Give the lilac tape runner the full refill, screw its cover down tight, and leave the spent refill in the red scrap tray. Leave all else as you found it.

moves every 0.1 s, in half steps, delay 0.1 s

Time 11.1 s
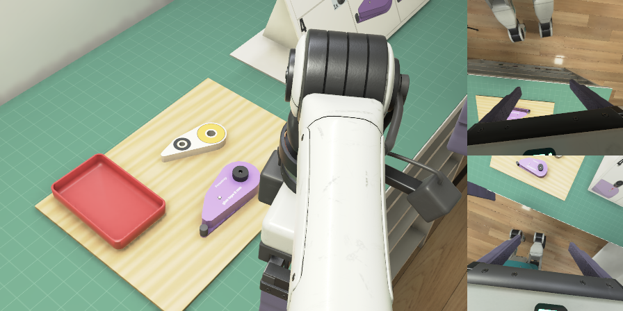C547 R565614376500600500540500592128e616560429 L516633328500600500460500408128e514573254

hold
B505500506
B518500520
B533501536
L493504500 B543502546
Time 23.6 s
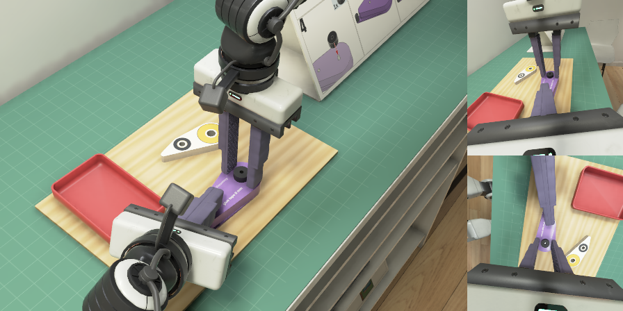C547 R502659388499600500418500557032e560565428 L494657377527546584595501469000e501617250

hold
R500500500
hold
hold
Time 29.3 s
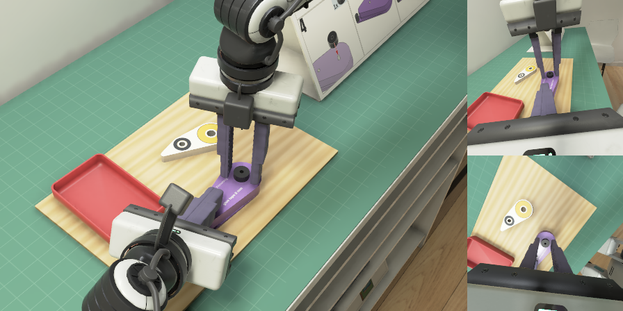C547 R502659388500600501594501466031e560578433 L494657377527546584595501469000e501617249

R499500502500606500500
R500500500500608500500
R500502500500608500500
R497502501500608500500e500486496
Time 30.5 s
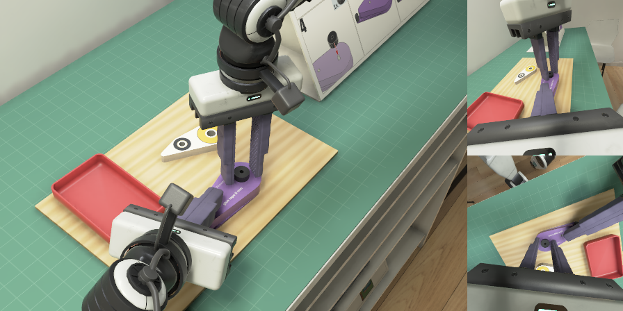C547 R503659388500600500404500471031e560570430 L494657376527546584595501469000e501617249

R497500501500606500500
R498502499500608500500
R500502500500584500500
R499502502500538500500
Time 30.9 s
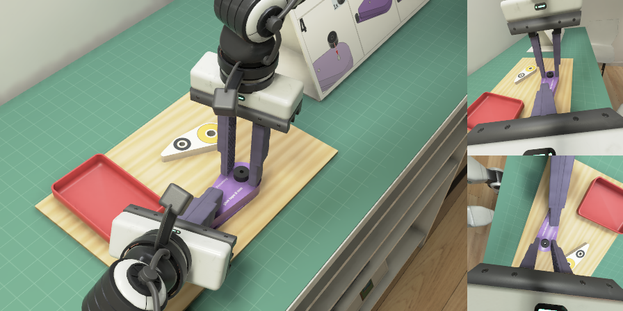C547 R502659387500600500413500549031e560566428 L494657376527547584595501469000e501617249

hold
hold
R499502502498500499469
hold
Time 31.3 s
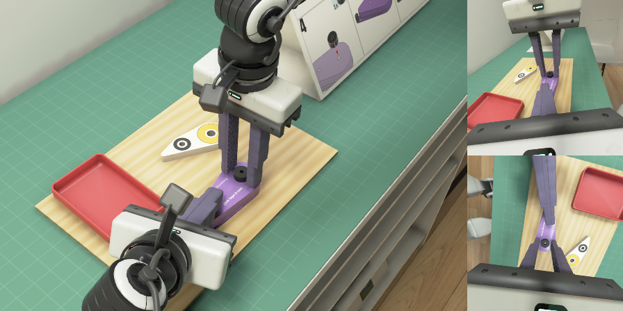C547 R502659388500600500417500556031e560565428 L494657376527546584595501469000e501617249

hold
hold
hold
hold
R497500501500474500500
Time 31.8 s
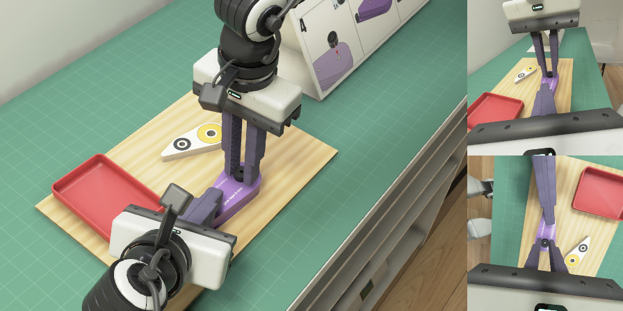C547 R502659388500600499417500556021e561565428 L494657376527547584595501469000e501617249

R498500499500430500500
R498500499500402500500e500510504
R498500499500394500500
R498500499500392500500
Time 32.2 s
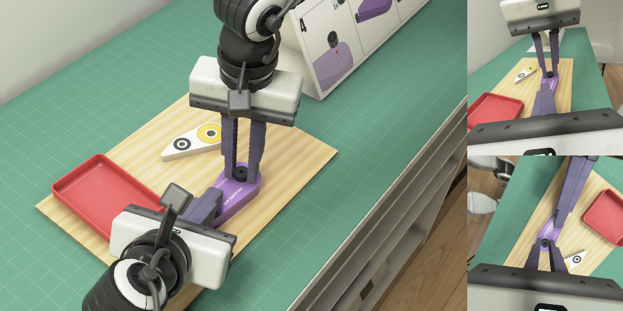C547 R502659388500600499403500524021e560567429 L494657377527547584595501469000e501617249

R499500502500392500500
R499500502500392500500
R499500502500392500500e500510504
R499500502500394500500
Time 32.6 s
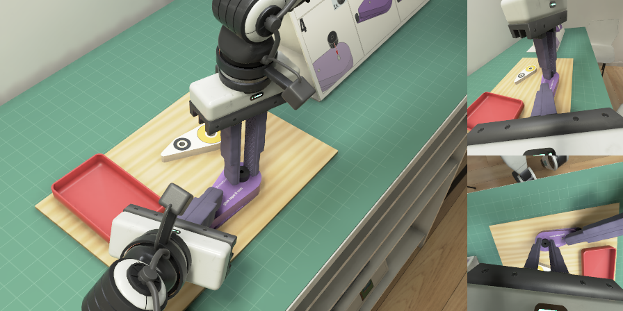C547 R502659388501600500423500436021e560571431 L494657376527546584595501469000e501617249

R499500502500392500500
R499500502500392500500
R499500502500392500500e502506504
R499500502499392502500
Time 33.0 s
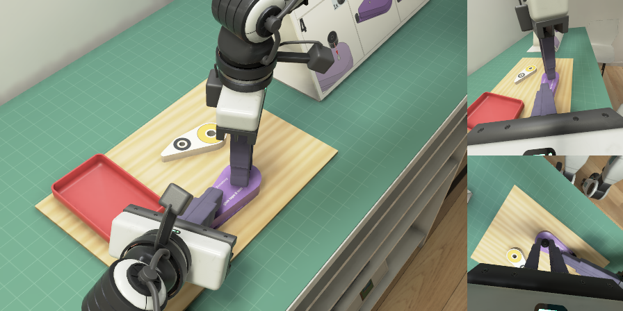C547 R502659388501600500495500400021e560574432 L494657376527547584595501469000e501617249

R499500502500392500500
R499500502500392500500
R499500502500394500500e502506504
R499500502500394500500
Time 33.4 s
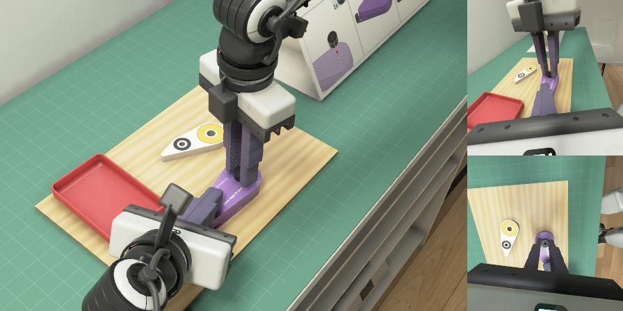C547 R502658387500600500571500429020e560577433 L494657376527546584595501469000e501617249

R499500502500392500500
R499500502500392500500
R499500502500392500500e502506504
R497500501500392500500
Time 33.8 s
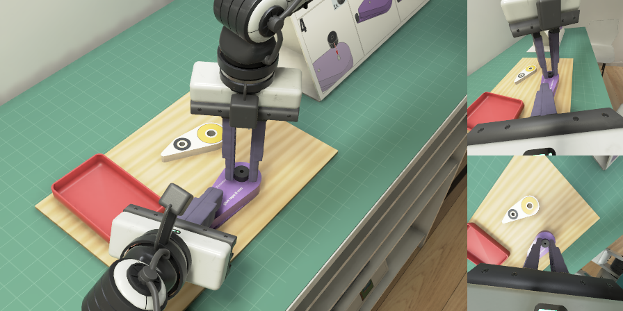C547 R502658387500600500600500494020e560579434 L494657376527546584595501469000e501617249

R497500501500392500500
R497500501499392502500e504508505
R497500501499392502500
R497500501500392500500
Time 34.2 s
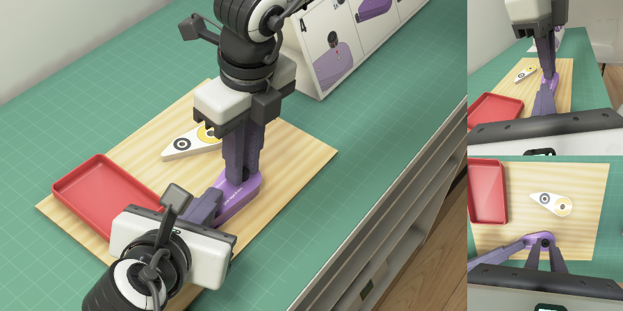C547 R503658388500600500564500577020e560581434 L494657376527547584595501469000e501617249

R497500501500392500500e500502500
R497500501499392502500
R497498501500392500500
R497498501500418500500
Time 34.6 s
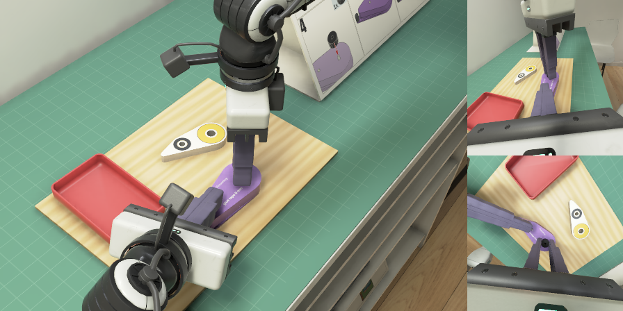C547 R502658388500600500496500600020e561582435 L494657377527546584595501469000e501617249

R498500499499462502500
hold
hold
R498500499500500500511
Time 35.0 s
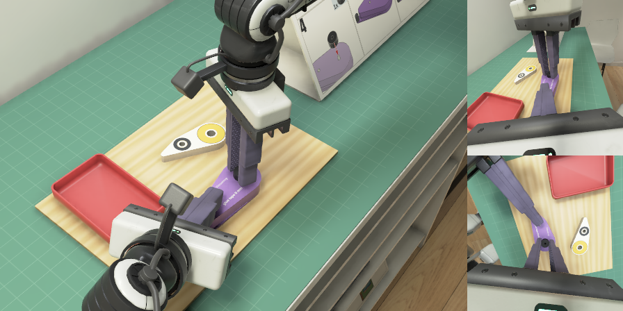C547 R502658388500600500450500587020e561584435 L494657377527546584595501469000e501617249

hold
hold
hold
hold
hold
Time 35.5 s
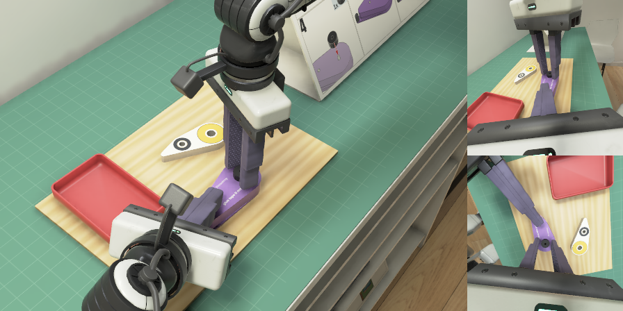C547 R502658387500600500450500587031e560583435 L494657376527547584595501469000e501617249

R499502502500508500500
R499502502500546500500
R499502502498586499500e501488498
R499502502498604499500
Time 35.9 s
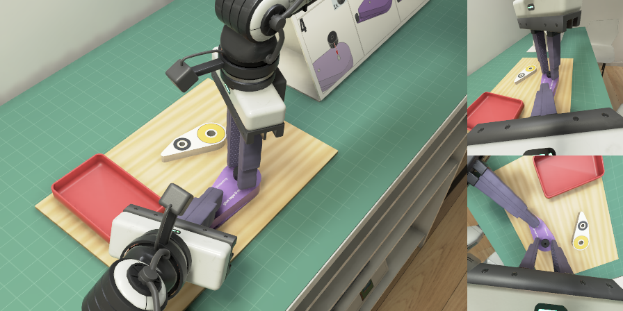C547 R502658387499600500464500593031e561583435 L494657376527546584595501469000e501617249

R499500502500608500500
R499502502500608500500
R499502502500608500500e498492496
R498500499498608499500
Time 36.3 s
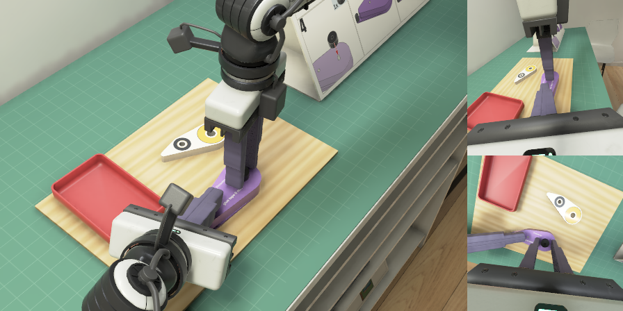C547 R502658388499600500544500590031e561581435 L494657376527547584595501469000e501617249

R498500499498608499500e499490497
R499502502500608500500
R499502502500608500500
R499502502500606500500e500488496
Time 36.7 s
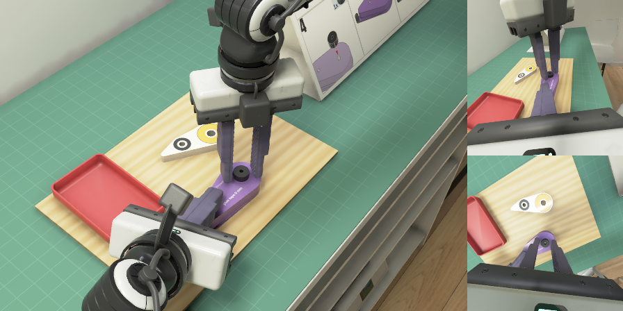C547 R502658388499600500598500518031e560579434 L494657376527547584595501469000e501617249

R499500502500606500500
R498500499500608500500
R497502501500608500500e499488497
R499500502500608500500
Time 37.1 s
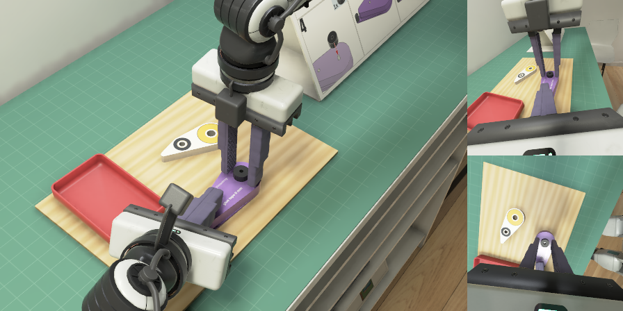C547 R502658387500600501580500439031e560577433 L494657376527547584595501469000e501617249

R499500502500608500500
R498502499499608502500e500488496 L501526498
R498502499499608502500
R499502502500608500500
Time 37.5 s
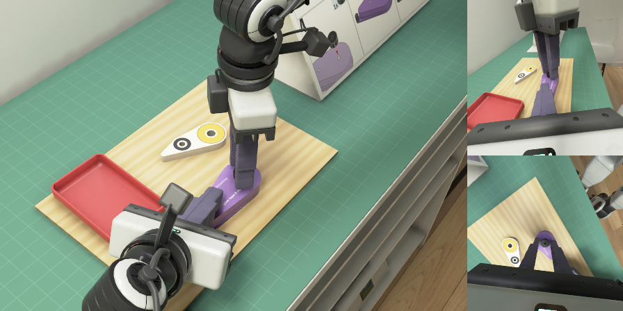C547 R502658387500600500508500400031e560574432 L494657377527546584595501469000e501617250

R499502502498608499500e500484493
R499500502500606500500
R499500502500606500500
R497502501500608500500 L500524496
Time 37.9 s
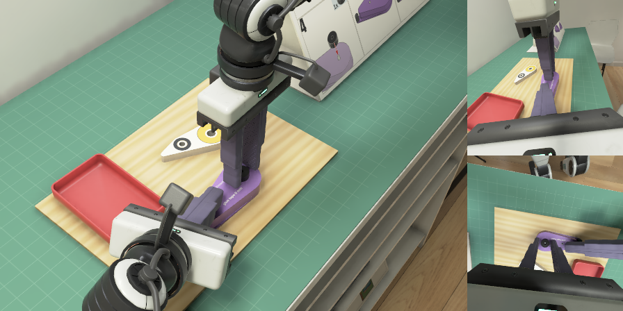C547 R502658388500600500432500426031e560571431 L494657377527546584595501469000e501617250

R499502502500608500500
R500502500500608500500e499480490
R500502500498608499500
R497500501498608499500
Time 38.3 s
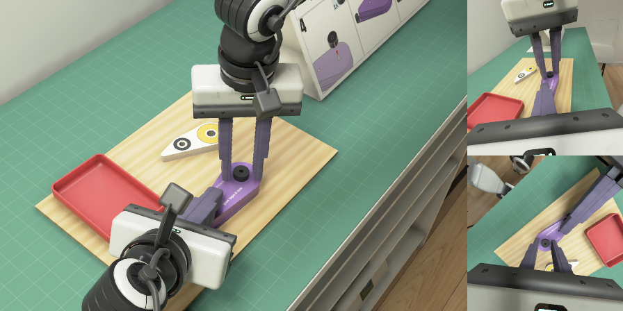C547 R502658388500600500400500491031e561568429 L494657377527546584595501469000e501617250

R497500501500600500500
R500502500500560500500
R499502502500520500500
hold
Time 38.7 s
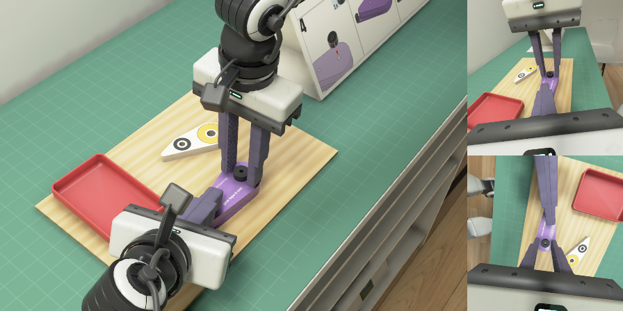C547 R502658387500600500417500555031e561565428 L494657377527546584595501469000e501617250

R499502502501500498469
hold
hold
hold
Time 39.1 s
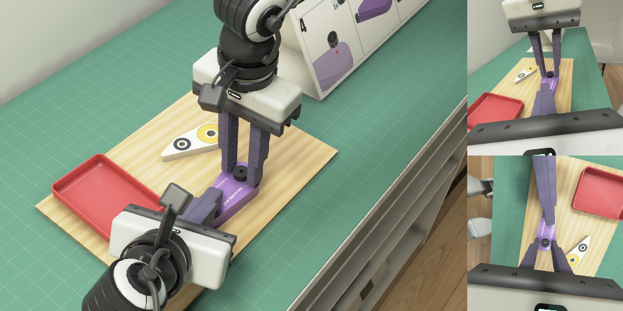C547 R502658388500600500418500557031e560565428 L494657377527546584595501469000e501617250

hold
hold
R498500499498492499500
R498500499498454499500
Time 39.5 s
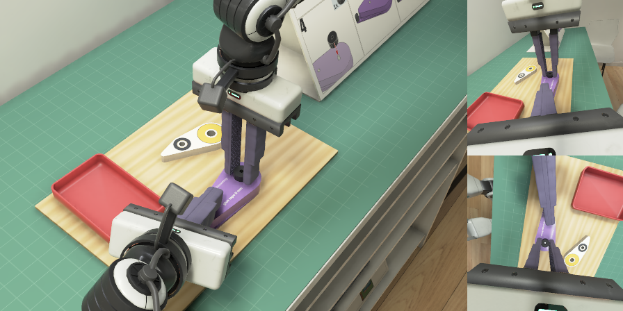C547 R502658388500600500417500556020e560565428 L494657377527546584595501469000e501617250

R498500499499412502500e501510506
R500500500499394502500
R500500500500392500500
R500500500500392500500
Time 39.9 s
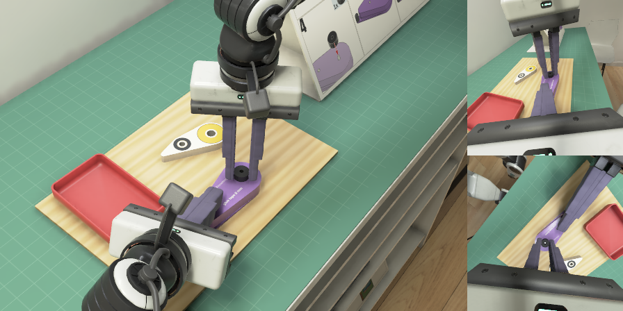C547 R502658388500600500400500504020e561568429 L494657377527546584595501469000e501617250

R500500500500394500500
R500500500500394500500e500510504
R500500500500392500500
R499500502500392500500
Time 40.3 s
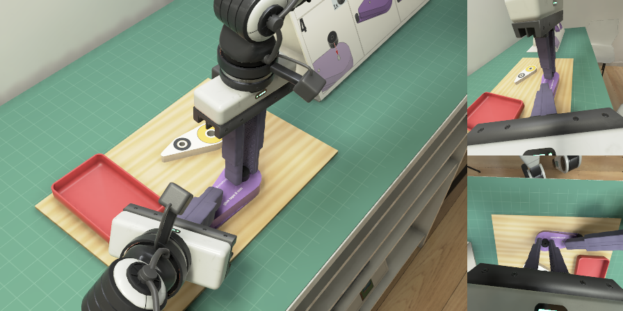C547 R502658388500600500437500422020e560571431 L494657377527547584595501469000e501617250

R499500502500392500500
R499500502500392500500e499508502
R499500502500392500500
R499500502501392498500
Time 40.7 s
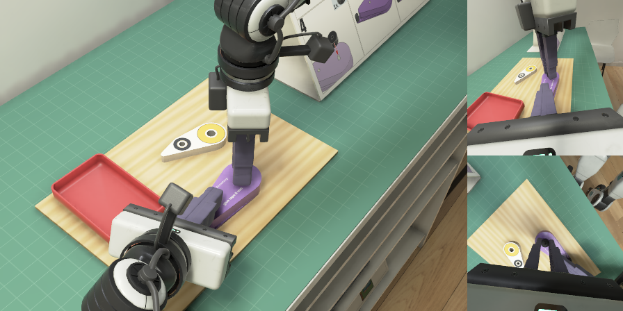C547 R502658388500600500516500401020e561574432 L494657377527546584595501469000e501617250

R499500502501392498500
R499500502500392500500e501508503
R499500502500392500500
R499500502500392500500
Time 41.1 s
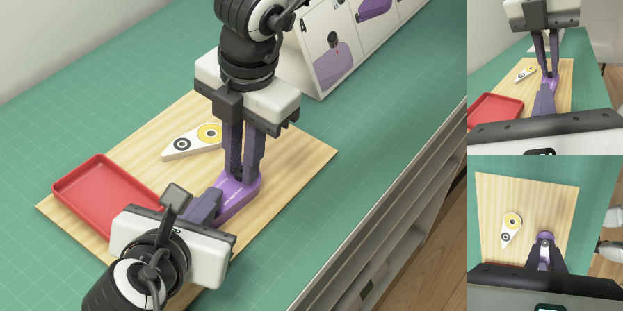C547 R502658387500600500584500446020e561577433 L494657377527546584595501469000e501617250

R499500502500394500500
R499500502500394500500e501506503
R497500501500392500500
R497500501500392500500
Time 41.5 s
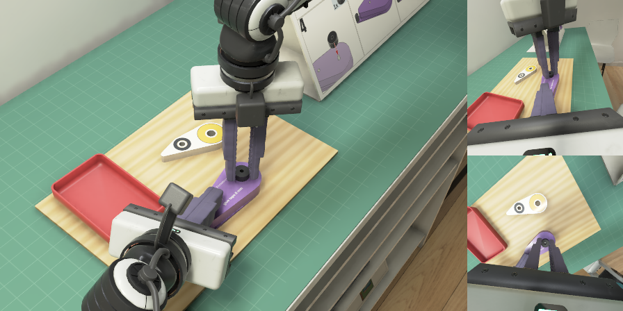C547 R502658387500600500597500525020e561579434 L494657377527547584595501469000e501617250

R497500501500392500500e500502500
R497500501499392502500
R497500501501392503500
R497500501499392502500
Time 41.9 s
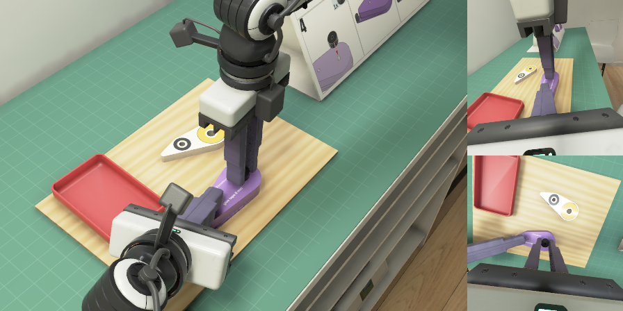C547 R503658388500600500556500583020e561581434 L494657377527546584595501469000e501617250

R497500501500392500500
R497500501500392500500e498500499
R497500501499400502500
R497500501500438500500
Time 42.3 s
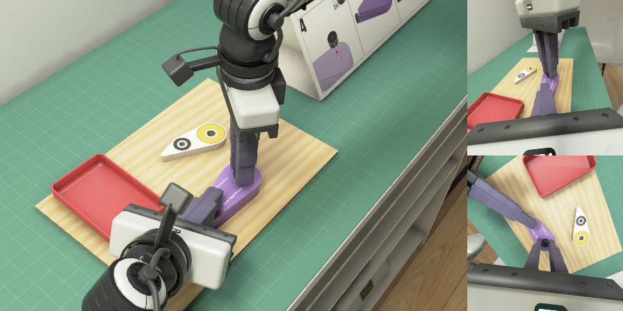C547 R502658388500600500476500597020e560582435 L494657377527547584595501469000e501617250

hold
hold
hold
R498500499499500502511
hold
